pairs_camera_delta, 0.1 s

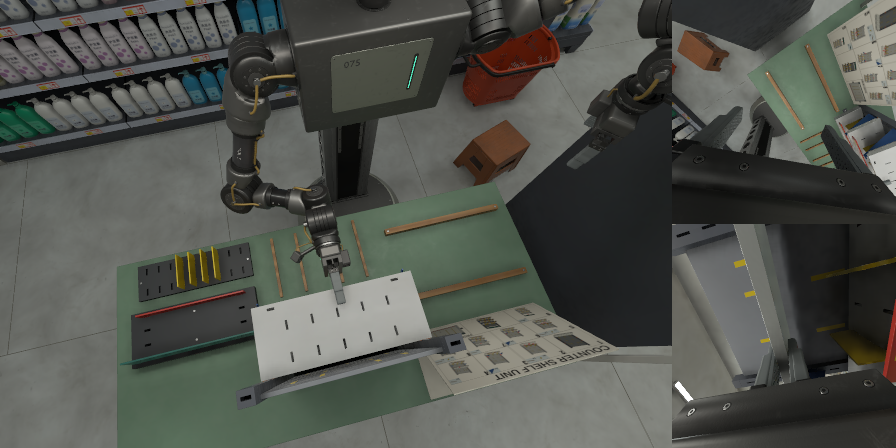R 11 179 796, 23 90 -36, 0 37 93, 13. L 522 -173 707, 1 36 93, -52 80 -30, 110. Base. Camera 1109, -1 -36 -93

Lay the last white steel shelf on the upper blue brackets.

R: position x=+0 y=+0 z=+2 rotation rx=-0.7 ry=-0.2 rz=+0.1 grip=-13 | L: position x=+0 y=-1 z=+0 | base forward=+0 left=+0 turn_left=+0.0
